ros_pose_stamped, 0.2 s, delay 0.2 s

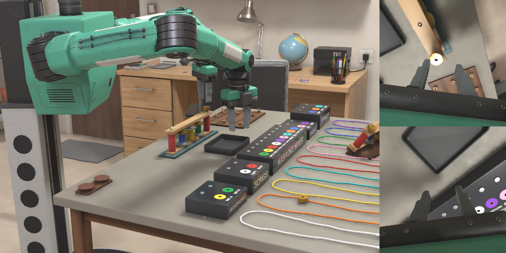R 570 -33 105, 1 0 -100, 77 64 1, 46. L 430 225 138, 0 0 -100, -58 81 0, 46. Base. Camera 653 -1669 569, -14 95 -27, 99 14 -2
right_pose: {position: {x: 0.5696, y: -0.0328, z: 0.1051}, orientation: {x: 0.426, y: 0.905, z: 0.003, w: 0.001}}
right_gripper: {position: 0.0464}
left_pose: {position: {x: 0.4305, y: 0.2255, z: 0.1376}, orientation: {x: 0.305, y: -0.952, z: -0.002, w: 0.001}}
left_gripper: {position: 0.0455}
base: {forward: 0.0000, left: 0.0000, turn_left: 0.000}

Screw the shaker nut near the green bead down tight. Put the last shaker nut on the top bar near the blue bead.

right_pose: {position: {x: 0.6172, y: -0.1244, z: 0.0969}, orientation: {x: 0.357, y: 0.934, z: 0.002, w: 0.001}}
left_pose: {position: {x: 0.4365, y: 0.2122, z: 0.1372}, orientation: {x: 0.305, y: -0.952, z: 0.000, w: 0.000}}
base: {forward: 0.0001, left: -0.0001, turn_left: -0.001}
